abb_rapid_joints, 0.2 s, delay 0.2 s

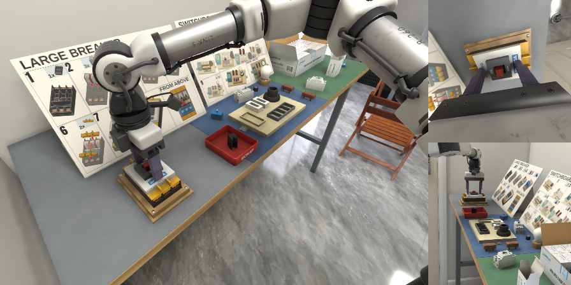R joints 49 108 -99 102 -74 78 155, 745 12 72, 0 0 -100, -97 25 0, 66. Torso joints 578. Base. Camera 440 225 423, 40 -65 -65, -86 -51 -2
MoveAbsJ [49.1,107.5,-99.0,102.4,-74.5,77.8,154.8], vmax, fine, tool0;
g_MoveTo 66.2;
Set_torso [577.7];
Set_base [0.0,0.0,0.0];

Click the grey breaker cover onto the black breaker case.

MoveAbsJ [49.9,110.4,-95.7,101.6,-71.0,80.7,153.8], vmax, fine, tool0;
